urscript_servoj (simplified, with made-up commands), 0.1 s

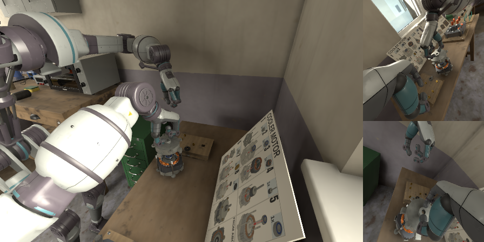R joints 80 27 -64 115 55 -75 13, 599 114 144, 0 -3 -100, 46 89 -2, 11, tips 24 35 134, 27 78 136, 8 55 79. L joints 43 85 -25 130 81 -51 2, 539 328 192, -1 0 -100, -76 64 1, 9, tips 24 -37 133, 26 -79 135, 8 -54 93. Torso joints 458. Base. Camera 811 -359 535, -27 82 -51, 96 28 -4
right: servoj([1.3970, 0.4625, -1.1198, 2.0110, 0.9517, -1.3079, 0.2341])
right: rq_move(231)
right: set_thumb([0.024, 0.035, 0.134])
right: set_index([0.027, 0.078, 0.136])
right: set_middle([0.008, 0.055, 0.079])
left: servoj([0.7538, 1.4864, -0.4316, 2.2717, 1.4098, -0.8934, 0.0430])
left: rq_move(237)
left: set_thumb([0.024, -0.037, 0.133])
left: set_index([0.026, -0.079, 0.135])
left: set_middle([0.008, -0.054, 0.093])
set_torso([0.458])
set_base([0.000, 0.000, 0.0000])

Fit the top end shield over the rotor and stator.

right: servoj([1.3898, 0.4632, -1.1233, 2.0076, 0.9446, -1.3008, 0.2305])
right: rq_move(255)
right: set_thumb([0.025, 0.045, 0.129])
right: set_index([0.028, 0.067, 0.131])
right: set_middle([0.008, 0.055, 0.080])
left: rq_move(238)
left: set_thumb([0.024, -0.038, 0.133])
set_base([0.000, 0.000, 0.0003])
